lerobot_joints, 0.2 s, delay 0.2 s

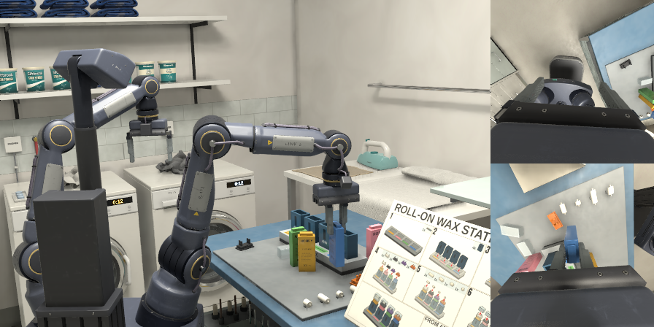R joints 34 -7 -45 82 -8 83 83, 79 -603 163, 0 0 -100, -28 96 0, 23. L joints -50 34 2 48 -14 113 48, 373 -55 311, 0 0 -100, 0 -100 0, 110. Torso joints 429. Base. Camera -1294 -471 622, 98 7 -20, 6 -100 -4
{"right_j1.pos": 34.5, "right_j2.pos": -6.8, "right_j3.pos": -44.9, "right_j4.pos": 81.7, "right_j5.pos": -8.2, "right_j6.pos": 83.1, "right_j7.pos": 83.1, "right_grip.pos": 21, "left_j1.pos": -50.5, "left_j2.pos": 34.1, "left_j3.pos": 1.6, "left_j4.pos": 48.4, "left_j5.pos": -14.3, "left_j6.pos": 113.0, "left_j7.pos": 48.1, "left_grip.pos": 100, "t1.pos": 429.3, "forward.pos": 0.0, "left.pos": 0.0, "turn_left.pos": 0.0}

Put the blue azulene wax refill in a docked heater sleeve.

{"right_j1.pos": 32.1, "right_j2.pos": 1.3, "right_j3.pos": -42.9, "right_j4.pos": 62.8, "right_j5.pos": -4.3, "right_j6.pos": 96.6, "right_j7.pos": 78.3, "right_grip.pos": 17, "left_j1.pos": -50.5, "left_j2.pos": 34.1, "left_j3.pos": 1.6, "left_j4.pos": 48.4, "left_j5.pos": -14.2, "left_j6.pos": 113.0, "left_j7.pos": 48.1, "left_grip.pos": 100, "t1.pos": 429.3, "forward.pos": 0.1, "left.pos": -0.1, "turn_left.pos": 0.0}
